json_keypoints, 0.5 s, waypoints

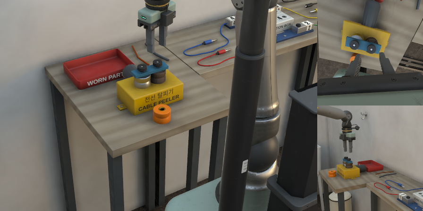R 459 26 180, 1 0 -100, 34 -94 0, 42. Camera -680 709 911, 70 -42 -58, -51 -86 1
{"arm": {"points": [458.3, 26.2, 300.3, 448.4, 55.2, 180.2, 469.6, -3.1, 180.3]}}

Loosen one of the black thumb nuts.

{"arm": {"points": [461.3, 22.3, 243.7, 450.3, 51.7, 123.8, 471.5, -6.6, 123.7]}}
